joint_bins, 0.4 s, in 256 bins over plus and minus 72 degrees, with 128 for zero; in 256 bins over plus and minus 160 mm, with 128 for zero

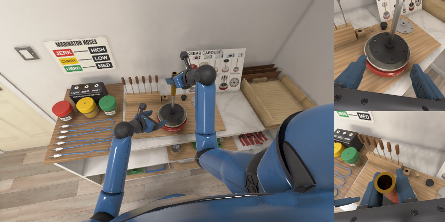R joints 10 19 127 24 -98 163, 600 -216 1228, 73 28 -62, 36 -93 0, 28. L joints -27 5 110 27 -66 150, 511 -109 1076, 45 -70 -56, -84 -54 0, 85. Torso joints 793. Base. Camera 100 -24 1709, 56 -19 -81, -32 -95 0

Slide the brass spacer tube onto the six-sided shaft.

128 123 126 128 134 125 48 128 128 128 128 128 128 230 128 128 128 128
